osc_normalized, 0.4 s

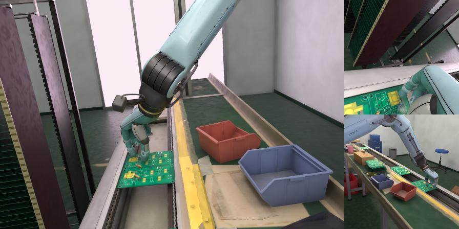R 774 454 15, 0 0 -100, 100 0 0, 17, tips 15 24 124, 15 70 126, 7 44 74, -10 40 66, -22 39 60. Camera 272 809 302, 68 -67 -30, -72 -69 -10

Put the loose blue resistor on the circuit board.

[-0.038, -0.044, 0.226, 0.000, 0.000, 0.000, 0.64, 0.000, 0.000, 0.000, -0.003, -0.008, -0.002, 0.000, 0.000, 0.000, 0.000, 0.000, 0.000, 0.000, 0.000, 0.000]
